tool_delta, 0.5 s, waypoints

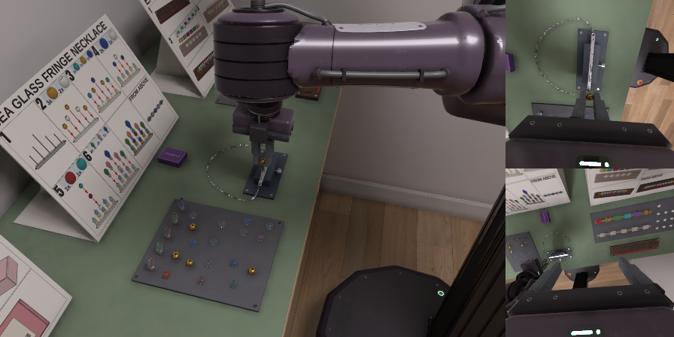R 9 363 981, 0 100 0, 35 0 94, 110. L 24 638 710, 0 100 -1, 96 0 -27, 13. Camera 724, 0 68 73, 100 -1 0

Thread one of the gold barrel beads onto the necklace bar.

R500500500500500500500 L499498519500501499487
